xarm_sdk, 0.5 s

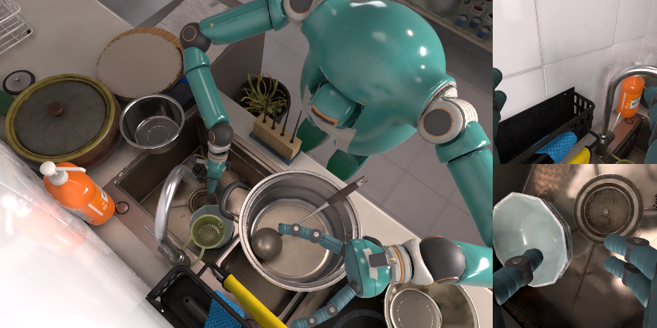R 492 -111 135, 37 19 -91, -63 -67 -39, 57, tips 0 -39 146, 12 35 147, -12 35 147. L 577 260 651, 82 -57 -7, -57 -82 -3, 126, tips 0 75 145, 12 -74 147, -12 -74 147. Base. Camera 701 257 1228, -30 -30 -91, -76 64 4
right.set_servo_cartesian([491.9, -110.9, 134.8, -156.6, -7.7, -46.2])
right.set_gripper_position(384)
right.move_thumb(0.0, -39.0, 145.6)
right.move_index(11.5, 35.1, 146.7)
right.move_middle(-11.5, 35.2, 146.7)
left.set_servo_cartesian([576.9, 260.2, 650.8, -153.5, -85.6, -61.4])
left.set_gripper_position(850)
left.move_thumb(0.0, 75.1, 145.4)
left.move_index(11.5, -74.1, 146.5)
left.move_middle(-11.5, -74.1, 146.5)
base.move(0.0, 0.0, 0.0)

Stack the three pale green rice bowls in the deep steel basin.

right.set_servo_cartesian([500.4, -96.5, 117.3, -153.8, -6.6, -43.6])
right.set_gripper_position(267)
right.move_thumb(0.0, -29.1, 145.6)
right.move_index(11.5, 27.4, 146.8)
right.move_middle(-11.5, 27.5, 146.7)
left.set_servo_cartesian([577.0, 260.3, 651.1, -153.3, -85.6, -61.6])
base.move(0.0, -0.2, 0.0)
